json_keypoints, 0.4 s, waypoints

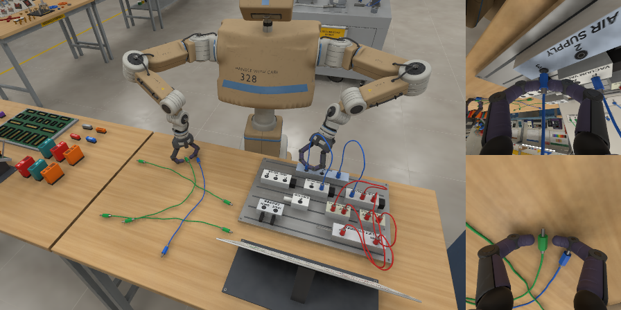R 320 -309 -3, 1 0 -100, -66 75 0, 26, tips 0 -22 129, 0 21 130. L 355 199 63, 37 -37 -85, 69 73 -2, 8, tips 0 13 129, 0 -11 130. Base. Camera 1178 94 871, -72 -16 -68, -18 98 -4
{"right": {"points": [319.6, -309.7, 117.4, 335.6, -326.5, -2.5, 305.2, -291.9, -2.6], "thumb": [0.0, -21.5, 129.3], "index": [0.0, 21.1, 129.6]}, "left": {"points": [311.2, 243.6, 165.5, 364.9, 208.9, 63.0, 346.0, 188.8, 63.6], "thumb": [0.0, 13.2, 129.1], "index": [0.0, -11.0, 129.8]}, "base": [0.0, 0.0, 0.000]}

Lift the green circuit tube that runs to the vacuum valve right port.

{"right": {"points": [319.6, -309.7, 115.9, 332.8, -323.4, -4.1, 307.7, -294.9, -4.1], "thumb": [0.0, -17.5, 130.3], "index": [0.0, 17.1, 130.6]}, "left": {"points": [309.6, 245.1, 155.3, 362.7, 206.2, 54.5, 349.0, 191.6, 54.8], "thumb": [0.0, -0.9, 119.0], "index": [0.0, 12.8, 112.7]}, "base": [0.0, 0.1, 0.000]}
